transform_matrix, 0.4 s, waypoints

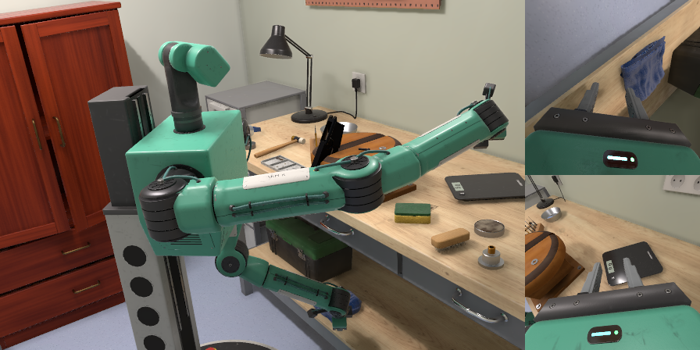R 763 207 1034, 4 86 -50, 100 -5 0, 40. L 357 357 313, -6 59 -81, -8 80 59, 50. Camera 521 -1220 1536, -22 90 -38, 98 19 -11
right matrix: 0.023 0.999 0.040 0.763 0.500 -0.046 0.865 0.207 0.866 0.000 -0.501 1.034; gripper: 0.040
left matrix: -0.995 -0.081 -0.062 0.357 -0.102 0.804 0.586 0.357 0.003 0.589 -0.808 0.313; gripper: 0.050

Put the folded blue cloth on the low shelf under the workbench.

right matrix: 0.023 0.999 0.040 0.763 0.501 -0.046 0.864 0.207 0.865 0.000 -0.501 1.033
left matrix: -0.983 -0.141 -0.116 0.350 -0.183 0.779 0.600 0.371 0.006 0.611 -0.791 0.303; gripper: 0.046
